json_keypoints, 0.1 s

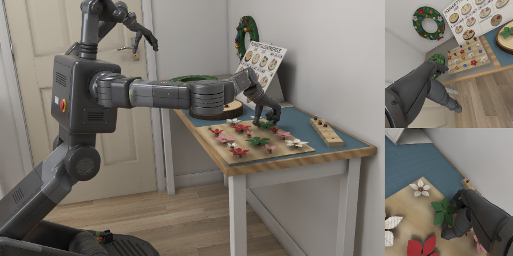R 625 -334 19, 0 0 -100, 99 -11 0, 36, tips 15 12 112, 15 82 113, 6 44 74, -10 41 66, -22 39 59. L 477 394 264, 0 0 -100, -100 0 0, 96, tips 15 12 123, 21 -106 124, 4 -106 125, -13 -107 122, -28 -104 102. Base. Camera -377 -1479 501, 48 82 -30, 85 -52 -5
{"right": {"points": [624.6, -333.7, 138.8, 596.6, -330.8, 18.8, 652.6, -336.8, 18.8], "thumb": [15.0, 11.7, 112.4], "index": [15.2, 82.5, 113.0], "middle": [6.0, 43.5, 73.9], "ring": [-9.7, 40.6, 65.7], "little": [-21.7, 39.4, 59.3]}, "left": {"points": [477.7, 394.4, 384.4, 419.4, 394.2, 264.5, 535.4, 394.3, 264.2], "thumb": [15.1, 12.0, 123.1], "index": [21.1, -105.7, 124.2], "middle": [4.0, -106.2, 125.3], "ring": [-12.5, -106.9, 121.5], "little": [-28.1, -104.4, 102.2]}, "base": [0.0, 0.0, 0.000]}

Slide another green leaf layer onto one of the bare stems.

{"right": {"points": [624.0, -333.1, 136.2, 596.0, -330.1, 16.2, 652.1, -336.2, 16.2], "thumb": [14.9, 11.6, 112.4], "index": [15.2, 82.6, 113.1], "middle": [6.0, 43.5, 74.0], "ring": [-9.8, 40.6, 65.8], "little": [-21.4, 39.7, 58.8]}, "left": {"points": [477.6, 394.6, 384.4, 419.3, 394.3, 264.5, 535.3, 394.4, 264.3]}, "base": [0.1, 0.0, 0.000]}
